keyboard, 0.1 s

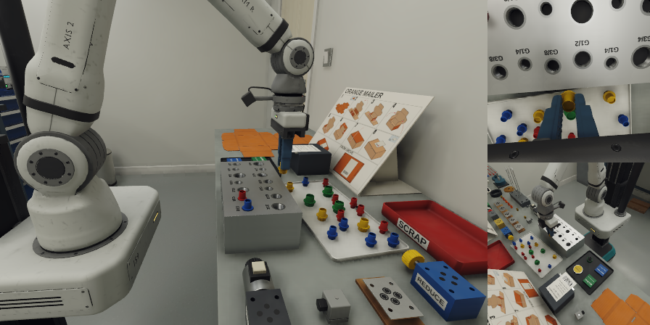R 95 194 538, 0 100 0, -12 0 99, 14. Base. Camera 1114, 0 34 94, 100 -1 0

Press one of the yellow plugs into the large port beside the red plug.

> a17 r3 s12 x14
